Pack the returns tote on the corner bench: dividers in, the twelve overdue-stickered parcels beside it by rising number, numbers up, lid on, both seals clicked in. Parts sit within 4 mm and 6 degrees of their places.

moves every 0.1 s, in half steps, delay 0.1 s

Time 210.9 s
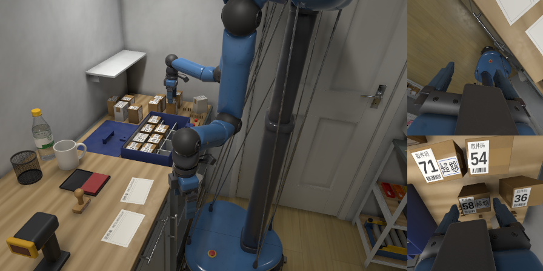C532 R466679632500600500513500599081e533621590 L496660404500600500462500593094e531624472

R500460500500420500500
R500470500500404500500
R500478500500398500500
R500484500499398499500
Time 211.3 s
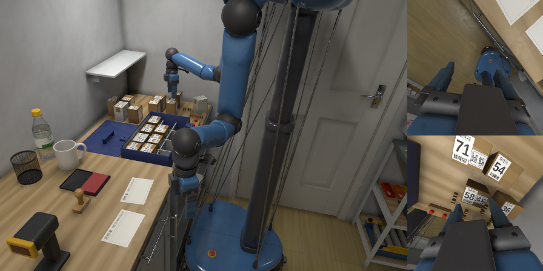C532 R466671632500600500452500588062e533621590 L496660404500600500462500593094e531624472

R499490501499400499500
R500494500500406500500
R500500500500426500500
R500508500500448500500
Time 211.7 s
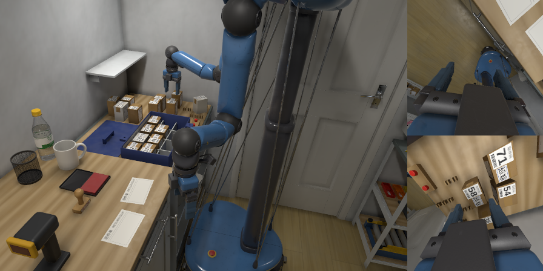C532 R466669632500600500406500534062e533620590 L496660404500600500462500593094e531624472

R500514500500472500500
R501516499
R500512500
R500504500
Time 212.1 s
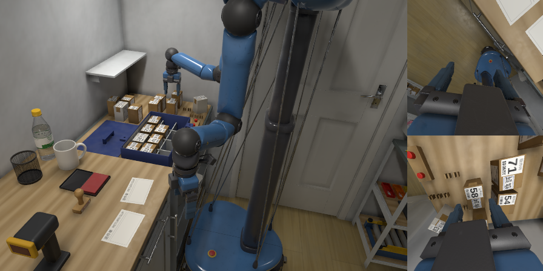C532 R466672632501600500401501517062e533620590 L496660404500600500462500593094e531624472

hold
hold
hold
R500514500
R500530500499502501500
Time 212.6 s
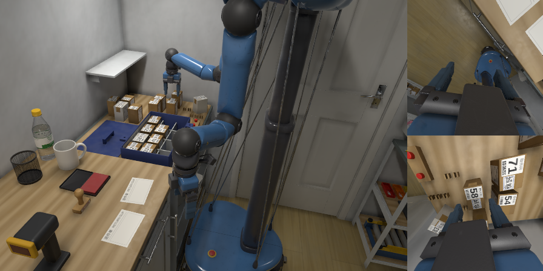C532 R466672632500600500402500517062e533620590 L496660404500600500462500593094e531624472

R501538501
R501536501
R500530500
R500524500501500501500
